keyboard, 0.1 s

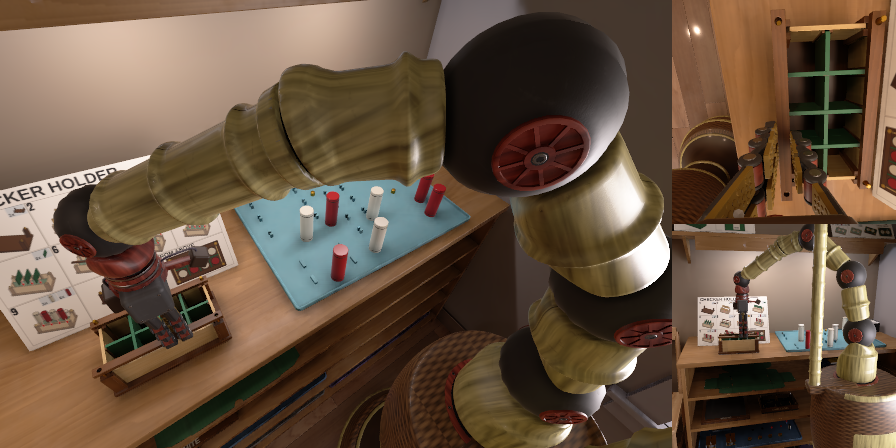R -247 547 250, 0 100 0, -54 -1 84, 13. Base. Camera 1458, 5 72 69, 100 -7 0

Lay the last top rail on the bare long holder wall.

> f3 x13
